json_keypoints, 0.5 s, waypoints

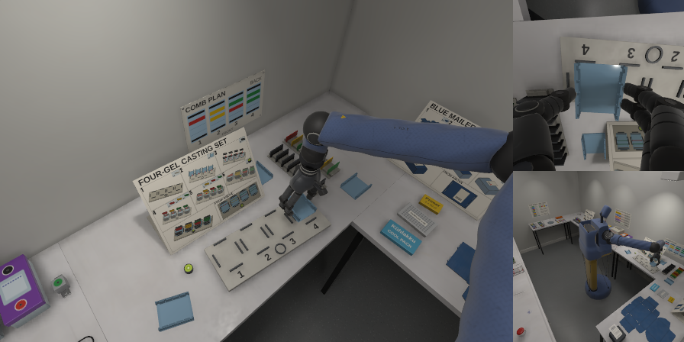R 707 -540 112, -1 1 -100, -11 99 1, 77, tips 0 -49 177, 15 50 178, -15 50 178. Base. Camera 268 -80 1001, 55 -34 -77, -47 -88 5
{"arm": {"points": [707.8, -541.5, 231.6, 712.3, -588.6, 111.1, 701.8, -492.2, 112.1], "thumb": [0.0, -49.5, 176.5], "index": [15.2, 50.0, 178.0], "middle": [-15.2, 49.9, 178.0]}, "base": [0.0, 0.0, 0.000]}

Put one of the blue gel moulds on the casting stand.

{"arm": {"points": [713.6, -570.0, 187.4, 717.4, -610.9, 67.4, 709.2, -529.3, 67.4], "thumb": [0.0, -37.1, 174.8], "index": [15.2, 39.4, 177.1], "middle": [-15.2, 39.3, 177.1]}, "base": [0.0, 0.1, 0.000]}
